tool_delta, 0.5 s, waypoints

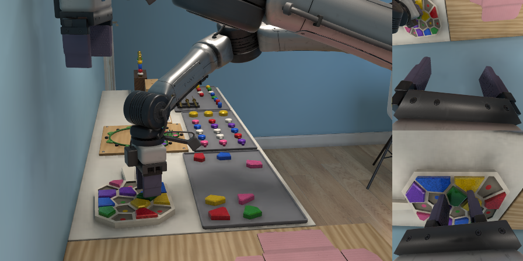R -103 455 1018, -1 100 -1, 37 0 -93, 36. L -170 134 819, 0 100 0, -14 0 -99, 94. Base. Camera 1345, 0 31 95, 100 0 0

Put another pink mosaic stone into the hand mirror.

R666561492500501458500 B500500500
